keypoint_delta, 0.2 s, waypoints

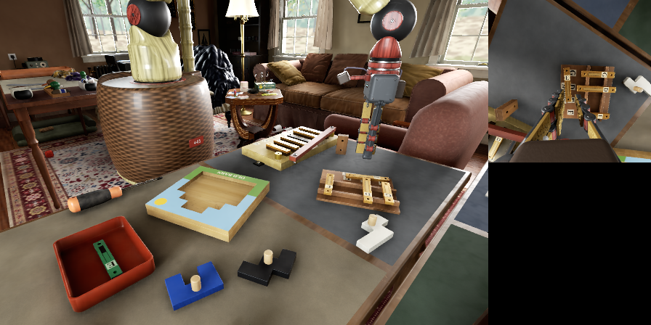R 300 256 610, -1 100 -1, -26 -1 -96, 23. Camera 348, -1 43 90, 100 1 0

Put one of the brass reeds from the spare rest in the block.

R511517505502500500503500500
